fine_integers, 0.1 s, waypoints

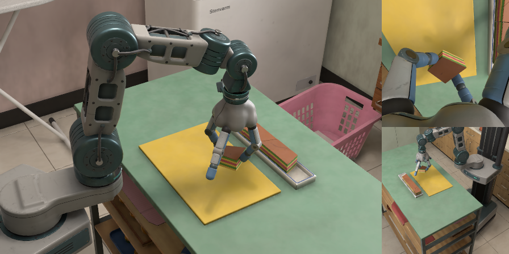R 503 -227 97, 0 0 -100, 31 -95 0, 43, tips 0 -31 158, 126 0 136, 0 31 159, -126 0 136. Base. Camera -356 -944 982, 57 57 -59, 71 -70 1
50270,-22732,9712,31019,4918,-52,4287,0,-3106,15761,12612,0,13594,0,3081,15871,-12620,0,13580,0,0,0

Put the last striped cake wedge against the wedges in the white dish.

56553,-28467,9711,28853,12259,29,2849,0,-2165,15435,12619,0,13586,0,1756,15379,-12601,0,13598,-3,0,1
